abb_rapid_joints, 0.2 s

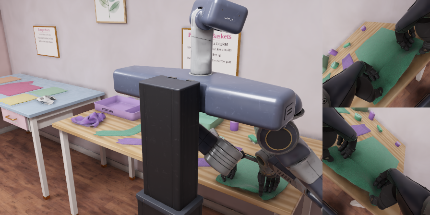R joints 61 41 -115 113 11 -72 58, 382 -86 23, -9 4 -100, 98 16 -8, 27, tips 15 26 125, 21 68 125, 4 67 126, -13 68 121, -27 70 109. L joints -90 65 122 112 -23 -55 -59, 383 74 22, -9 -3 -100, -98 18 8, 26, tips 15 -26 124, 20 -67 126, 4 -68 125, -13 -68 122, -28 -70 109. Torso joints 609. Base. Camera -668 -458 751, 71 62 -32, 65 -76 -2
T_ROB_R: MoveAbsJ [61.1,40.8,-114.9,113.4,11.1,-71.9,57.7], vmax, fine, tool0;
T_ROB_R: g_MoveTo 26.5;
T_ROB_R: Set_thumb [15.0,26.0,124.5];
T_ROB_R: Set_index [20.9,67.5,125.5];
T_ROB_R: Set_middle [3.8,67.5,125.9];
T_ROB_R: Set_ring [-12.6,67.5,121.2];
T_ROB_R: Set_little [-27.4,70.0,108.9];
T_ROB_L: MoveAbsJ [-89.9,64.8,122.5,112.5,-22.6,-55.1,-58.6], vmax, fine, tool0;
T_ROB_L: g_MoveTo 26.0;
T_ROB_L: Set_thumb [15.2,-26.5,124.1];
T_ROB_L: Set_index [20.4,-67.3,125.5];
T_ROB_L: Set_middle [4.4,-67.7,125.4];
T_ROB_L: Set_ring [-12.5,-67.9,121.9];
T_ROB_L: Set_little [-27.7,-69.9,109.0];
Set_torso [608.9];
Set_base [0.0,0.0,0.0];

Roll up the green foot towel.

T_ROB_R: MoveAbsJ [62.0,40.5,-116.6,114.4,10.2,-72.5,58.4], vmax, fine, tool0;
T_ROB_R: g_MoveTo 26.4;
T_ROB_R: Set_thumb [15.0,26.1,124.5];
T_ROB_R: Set_index [20.8,68.0,125.5];
T_ROB_R: Set_middle [4.8,67.5,125.9];
T_ROB_R: Set_little [-28.0,69.3,109.3];
T_ROB_L: MoveAbsJ [-91.5,65.2,123.7,113.5,-22.3,-54.7,-58.4], vmax, fine, tool0;
T_ROB_L: Set_index [20.3,-66.7,125.5];
T_ROB_L: Set_middle [4.8,-67.8,125.5];
T_ROB_L: Set_ring [-12.6,-67.9,121.9];
T_ROB_L: Set_little [-27.6,-69.4,108.9];
Set_base [0.0,-0.1,0.0];
